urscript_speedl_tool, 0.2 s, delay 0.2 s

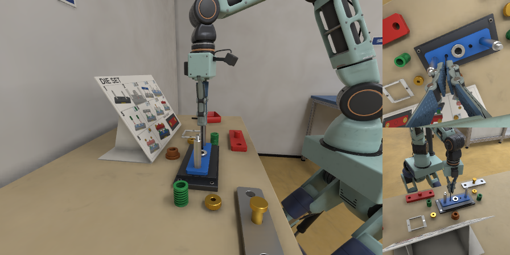R 32 134 507, 0 100 0, -29 0 -96, 4. Base. Camera 272, 0 30 95, 100 1 0

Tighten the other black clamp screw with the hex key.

speedl(in_tool([0.002, 0.004, 0.022, 0.00, 0.00, 0.00]), a=5)
rq_move(255)
set_base([0.000, 0.000, 0.00])
